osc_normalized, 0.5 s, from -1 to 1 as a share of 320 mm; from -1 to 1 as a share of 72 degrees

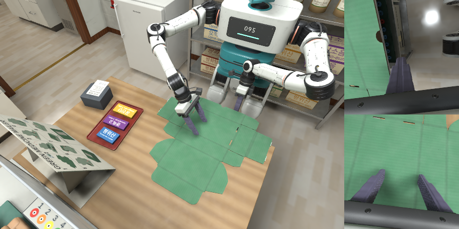R 510 -37 819, 0 51 -86, 100 0 0, 78. L 300 72 773, 31 2 -95, -95 -1 -31, 0. Base. Camera 1057 178 1620, -52 -36 -77, -53 85 -4

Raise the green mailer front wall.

[0.000, 0.000, 0.000, 0.000, 0.000, 0.000, -0.22, 0.029, -0.005, 0.002, -0.001, -0.003, -0.007, 1.00, 0.000, 0.000, 0.000]
